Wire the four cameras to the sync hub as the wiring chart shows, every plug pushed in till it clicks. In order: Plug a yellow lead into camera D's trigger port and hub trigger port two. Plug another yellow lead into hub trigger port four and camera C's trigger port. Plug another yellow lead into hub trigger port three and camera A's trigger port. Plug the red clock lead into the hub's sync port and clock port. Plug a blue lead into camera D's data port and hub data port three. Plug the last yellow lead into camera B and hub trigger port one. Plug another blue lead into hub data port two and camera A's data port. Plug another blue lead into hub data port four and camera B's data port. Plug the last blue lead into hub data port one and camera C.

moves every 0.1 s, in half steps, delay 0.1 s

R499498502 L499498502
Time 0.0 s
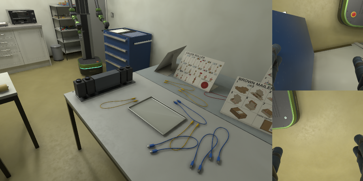C531 R268669946500600500540500408126t500425646i512574647m488574647e235582999 L372669991500600500459500591126t500575645i512426647m488426647e337581999

R498500504493500496500 L498498504493500496500
R500500504482500491500 L499498506483500489500
R499484506471490487500 L496482512474512482500
R497456505463476485500 L493452514473530474500
R496426507455456490500 L489416517476552469500
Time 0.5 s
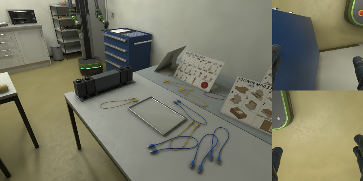C531 R268668946505599489543488410126t500425646i512574647m488574647e231584999 L373668992507599490463512592126t500575645i512426647m488426647e333584999

R495404506454440496500 L488390519483570464500
R495392504456426506500 L487374520493582462500
R497386501460420515500 L489366521503586463500
R499386493465416524500 L488360514514588465500
R501386485470416532500 L489354503520586466500
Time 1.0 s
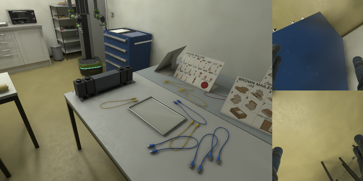C531 R268646947517592464579465450126t500425646i512574647m488574647e220588999 L370643995521594473522523595126t500575645i512426647m488426647e320588999

R502382470477418540500 L486354479520582470500
R503376456482422547500 L484362449518574474500
R503376438491430547500 L485380417516564483500
R503382425501442541500 L485402395514554491500
R504396416507456531500 L487424387510544498500
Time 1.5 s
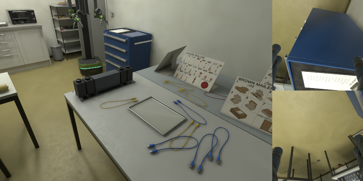C531 R268620938513591461599490509126t500425646i512574647m488574647e221588999 L367613986523593472573502568126t500575645i512426647m488426647e320588999

R503410418510466519500 L487442391506538501500
R501426430509468509500 L490456407504534502500
R498438444503466504500 L489464426498534499500
R498456465497472501500 L492472451496526500500
R498476483 L494484477496516500500
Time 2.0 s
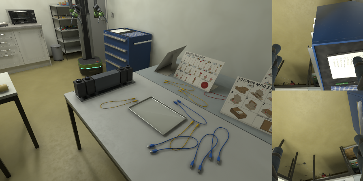C531 R269603921512594470593500536126t500425646i512574647m488574647e232585999 L365602964515595471590499544126t500575645i512426647m488426647e324585999

hold
L502500501498502499500
L501500503
hold
B502499500
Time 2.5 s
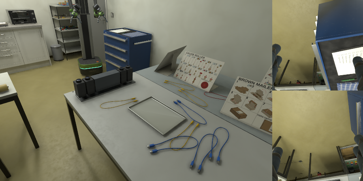C531 R269601920513594469592500540126t500425646i512574647m488574647e232585999 L365601962514594469592500540126t500575645i512426647m488426647e324585999

B507495500
B514489501
L497500496 B522484501
B528479502
B535475502
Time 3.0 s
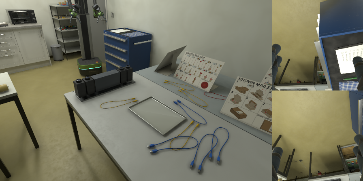C531 R268600913513594468592501540126t500425646i512574647m488574647e231585999 L364600955514594468591500540126t500575645i512426647m488426647e323585999

B540471502
B545467502
B549464503
B553461503
B555459502
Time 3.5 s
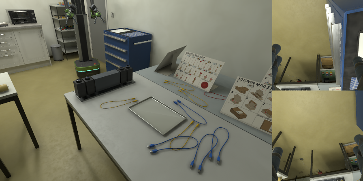C531 R263601884514594469591500541126t500425646i512574647m488574647e226585975 L358601927514594469591500541126t500575645i512426647m488426647e317585999

B557458502
B558458503
B558458503
B556459503
B554461503
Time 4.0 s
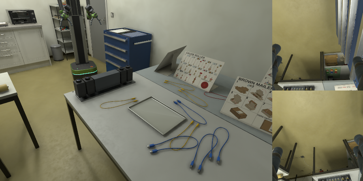C531 R256601846514594469591500542126t500425646i512574647m488574647e219585938 L351601890515594469591500542126t500575645i512426647m488426647e310585981

B551463503
B548465502
B543468502
B537472502
B531477502
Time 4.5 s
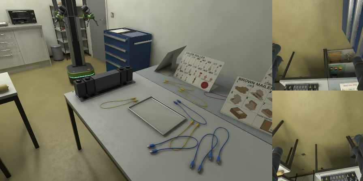C531 R252601815514594469590500543126t500425646i512574647m488574647e213585906 L346601860515594469590500543126t500575645i512426647m488426647e304585949

B525482501
B519487501
B511492501
hold
R501496505 B502499500
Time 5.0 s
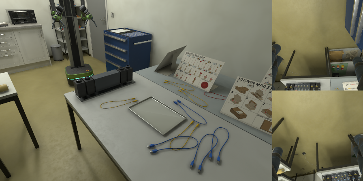C531 R250601802515594469590500543126t500425646i512574647m488574647e210585891 L344601848515594470590500543126t500575645i512426647m488426647e301585935

B504500500
B507500501
B509499501
B512498501
B514498501
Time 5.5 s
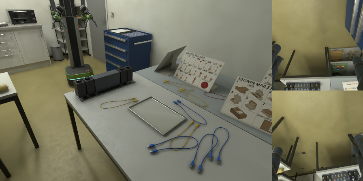C531 R252601800514594469590500543126t500425646i512574647m488574647e211585888 L346601846515594469590500544126t500575645i512426647m488426647e302585932

B517499502
B519499502
B522498502
B524498502
B526498503
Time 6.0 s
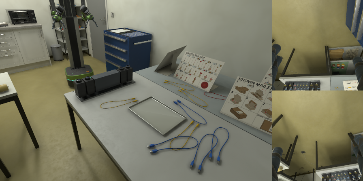C531 R256601791515594469590500544126t500425646i512574647m488574647e215585879 L350601838515594469590500544126t500575645i512426647m488426647e305585924

B529497503
B532497503
B534497503
B535497503
B537496504
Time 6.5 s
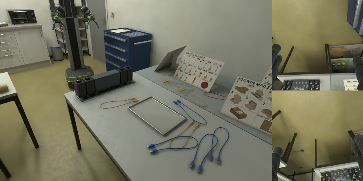C531 R264601775515594469589500545126t500425646i512574647m488574647e222585864 L357601823516594470589500545126t500575645i512426647m488426647e311585909

B540496504
B542496504
B544497504
B545496504
B547496505
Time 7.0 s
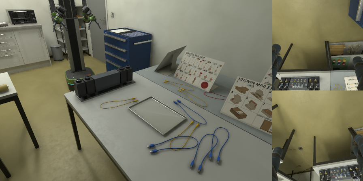C531 R273601757516594470589500546126t500425646i512574647m488574647e231585843 L366601806516594470589500546126t500575645i512426647m488426647e320585890

B549496505
B551496505
B552495505
B553495505
B555495505
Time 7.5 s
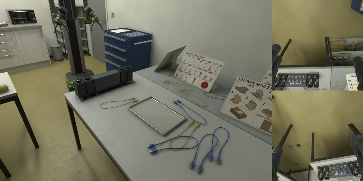C531 R288601731516594470588500548126t500425646i512574647m488574647e242585818 L380601781517594470588500548126t500575645i512426647m488426647e330585867

B556495505
B557495506
B558495506
B560495506
B560495506
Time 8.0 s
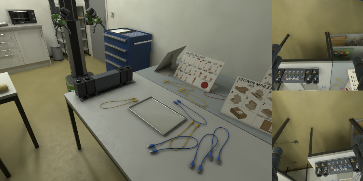C531 R303601703517594470587500550126t500425646i512574647m488574647e256585790 L394601756517594470587500550126t500575645i512426647m488426647e343585841

B561495506
B561495506
B562494506
B562494506
B563495506
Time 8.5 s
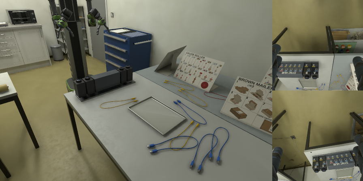C531 R321601674517594471586500552126t500425646i512574647m488574647e271585760 L410601729518594471585500552126t500575645i512426647m488426647e357585813

B563495506
B563494506
B562494506
B562495506
B563495506
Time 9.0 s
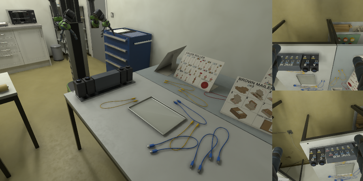C531 R339601645518594471584500554126t500425646i512574647m488574647e287585730 L427601701518594471584500554126t500575645i512426647m488426647e372585784

B563495506
B562494506
B561494506
B560495506
B559495506
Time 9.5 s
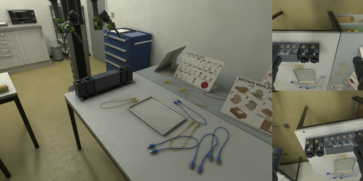C531 R358601616519594472583500556126t500425646i512574647m488574647e304585700 L445601674519594472583500556126t500575645i512426647m488426647e388585756

B558495505
B558495505
B557495506
B556495506
B554495505
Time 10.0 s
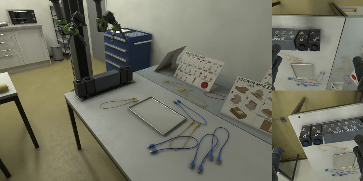C531 R376601590519594472582500557126t500425646i512574647m488574647e321585672 L462601650520594472582500557126t500575645i512426647m488426647e403585730

B553496505
B551496505
B550496505
B548495505
B547496504
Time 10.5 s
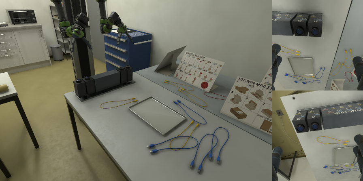C531 R393601567520594472581500559126t500425646i512574647m488574647e337585648 L478601629520594472581500559126t500575645i512426647m488426647e418585707

B545496504
B543496504
B540496504
B539497504
B537497504
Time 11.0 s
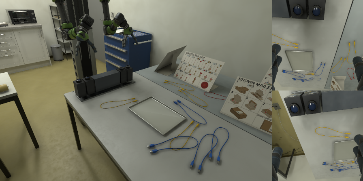C531 R406601549520594473580500560126t500425646i512574647m488574647e350585627 L490601612521594473580500560126t500575645i512426647m488426647e430585688

B535497503
B532497503
B530497503
B528497503
B525498502
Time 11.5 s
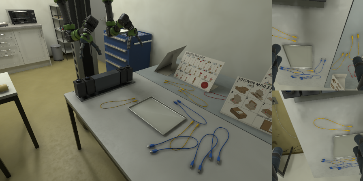C531 R418601533520594473579500561126t500425646i512574647m488574647e360585611 L501601597521594473579500561126t500575645i512426647m488426647e440585673

B523498502
B521498502
B518498502
B515499502
B513499501
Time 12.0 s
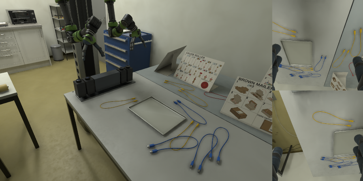C531 R425601523521594473579500562126t500425646i512574647m488574647e367585601 L508601588521594473579500562126t500575645i512426647m488426647e446585664

B511499501
B508499501
B505500501
hold
hold
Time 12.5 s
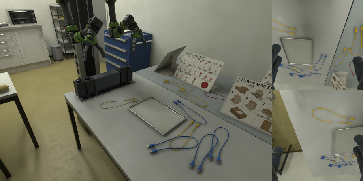C531 R429601520521594473579500562126t500425646i512574647m488574647e370585597 L511601585521594473578500562126t500575645i512426647m488426647e449585660

hold
E499510
E496535
E493569
E490599
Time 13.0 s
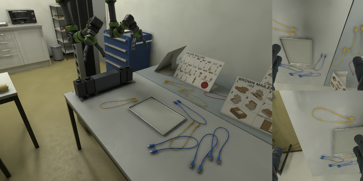C531 R428601520521594473579500562126t500425646i512574647m488574647e371585597 L511601585521594473578500562126t500575645i512426647m488426647e449585659

E489615
E489611
E491589
E494555
hold
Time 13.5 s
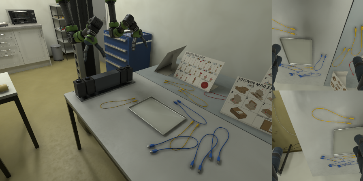C531 R428601520521594473579500562126t500425646i512574647m488574647e371585597 L511601585521594473578500562126t500575645i512426647m488426647e449585659

hold
hold
hold
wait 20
R510506513502490501500t500505500i500495500m500495500 L500500523502498501500t500495500i500505500m500505500
R526516525504480501500t500512500i500488500m500488500 L501500547502498504500t500488500i500512500m500512500
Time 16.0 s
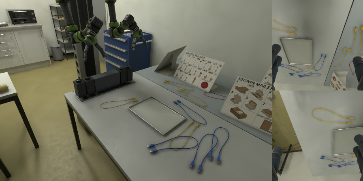C531 R428601520521594473579500562126t500425646i512574647m488574647e371585597 L511601585521594473578500562126t500575645i512426647m488426647e449585659

R542530544506464502500 L504504579502496507500t500488500i500512500m500512500
R557540558509452502500t500511499i500489499m500489499 L505504603503494510500t500489500i500511500m500511500
R570552573512438504500t500511500i500489500m500489500 L504508631506492512500t500489500i500511500m500511500
R582560583512430507500t500511500i500489500m500489500 L503508648507492513500t500489500i500511500m500511500
R592568590513424510500t500512500i500488500m500488500 L504510656507492513500t500489500i500511500m500511500
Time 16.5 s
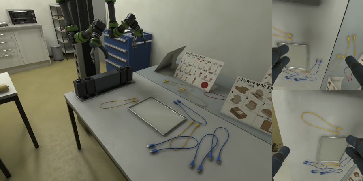C531 R438608530525596485558498581099t500441645i512557647m488557647e369585600 L512602602517596476576503565100t500559646i512442647m488442647e446587669

R595570593513420510500t500511499i500489498m500489498 L504510659506492515500t500489499i500511498m500511498
R598570593511420512500t500511494i500488493m500488493 L505510662506490515500t500489495i500511494m500511494
R598570593510420513500t500512489i500488488m500488488 L505508662508490516500t500489490i500512489m500512489
R596568591508422512500t500513485i500488486m500488486 L504508659506490515500t500487485i500513486m500513486
R590564589506424512500t500512489i500489490m500489490 L505508655506492515500t500489488i500511489m500511489
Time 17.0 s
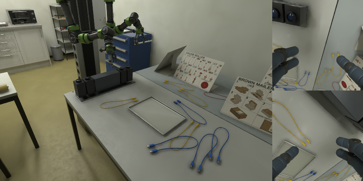C531 R459623550517598507503493600062t500459641i512538640m488538640e374584601 L513604638507598480571509570064t500541641i512461641m488461641e435588683

R582558580504432511500t500511494i500489495m500489495 L504508641506492512500t500489493i500510494m500510494
R572550570503440510500t500510498i500490499m500490499 L504508623507492511500t500490497i500510498m500510498
R558542559501450508500t500506500i500495500m500495500 L503506602505494509500t500494499i500505499m500505499
R547532547501460506500t500506500i500495500m500495500 L502504581505496507500t500495500i500505500m500505500
R528518530500476503500t500502499i500498499m500498499 L499502550t500495500i500505500m500505500
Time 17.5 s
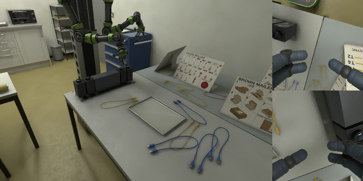C531 R477636567502599515456487589030t500476630i512523631m488523631e386581601 L514606668498599484566514574032t500525629i512476631m488476631e429587684

Rt500507496i500494497m500494497 L497500523t500498499i500502500m500502500
Rt500503499i500498499m500498499 Lt500493496i500506498m500506498
R497500500t500507497i500495498m500495498 Lt500497499i500502499m500502499
Rt500500501i500500501m500500501 L497498500500500500500t500493497i500505498m500505498
Rt500504499i500497500m500497500 Lt500501501i500500501m500500501
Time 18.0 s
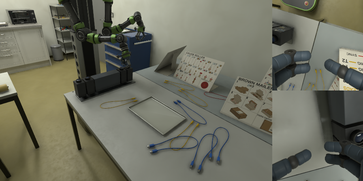C531 R480639571499599515447486584020t500481628i512519629m488519629e389580602 L514607674496599485565514575021t500519627i512481630m488481630e428587683

Rt500497503i500502502m500502502 Lt500502502i500499501m500499501
Rt500497502i500501501m500501501
hold
R496496499
L494496501
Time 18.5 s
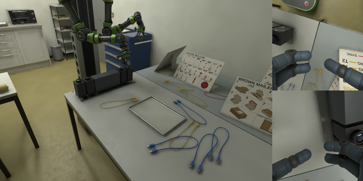C531 R481639571499599515447486584020t500481629i512518630m488518630e389580602 L514607674496599485565514575020t500519629i512482630m488482630e428587683

hold
hold
hold
B501500500
B507501496
